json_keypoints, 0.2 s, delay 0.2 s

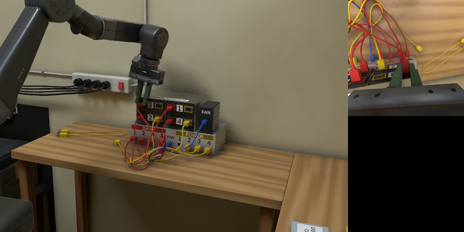R 588 -305 166, -4 19 -98, 16 97 18, 16. Camera -707 -683 494, 94 19 -27, 20 -98 2
{"arm": {"points": [592.8, -328.1, 283.6, 585.5, -323.0, 162.6, 591.3, -287.9, 169.1]}}

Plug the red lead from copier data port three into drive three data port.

{"arm": {"points": [594.4, -326.6, 282.5, 585.3, -329.0, 160.1, 593.2, -279.2, 169.3]}}
